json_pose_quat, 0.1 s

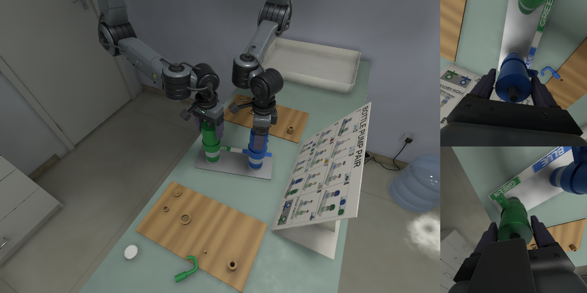R 241 -103 165, 1 0 -100, 77 63 0, 72. L 327 44 166, 0 -1 -100, -89 45 0, 72. Base. Camera 787 -214 724, -63 17 -76, 30 95 -4
{"right": {"position": [0.241, -0.103, 0.165], "rotation": [0.002, 0.428, 0.904, 0.002], "gripper": 0.072}, "left": {"position": [0.327, 0.044, 0.166], "rotation": [0.002, 0.524, -0.852, 0.004], "gripper": 0.072}, "base": [0.000, 0.000, 0.000]}

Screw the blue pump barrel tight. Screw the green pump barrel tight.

{"right": {"position": [0.242, -0.103, 0.165], "rotation": [0.002, 0.201, 0.980, 0.002]}, "left": {"rotation": [-0.002, 0.714, -0.700, 0.001]}}
